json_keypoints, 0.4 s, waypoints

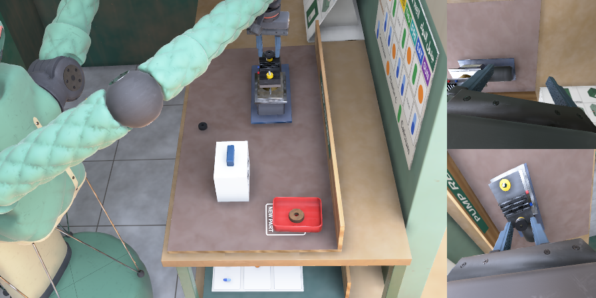R 664 459 191, 0 0 -100, -99 -13 0, 37. L 533 619 238, 0 0 -100, 0 100 0, 110. Camera 1005 -724 1125, -28 62 -73, 95 31 -9
{"right": {"points": [663.9, 459.1, 310.6, 692.0, 463.2, 190.5, 635.1, 455.6, 190.6]}, "left": {"points": [533.4, 619.2, 357.6, 533.1, 684.0, 237.5, 533.3, 554.0, 237.7]}}

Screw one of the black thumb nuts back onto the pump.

{"right": {"points": [665.4, 460.2, 309.8, 680.3, 483.9, 189.7, 649.1, 435.8, 190.0]}, "left": {"points": [533.3, 619.3, 357.4, 533.2, 684.2, 237.4, 533.3, 554.2, 237.5]}}
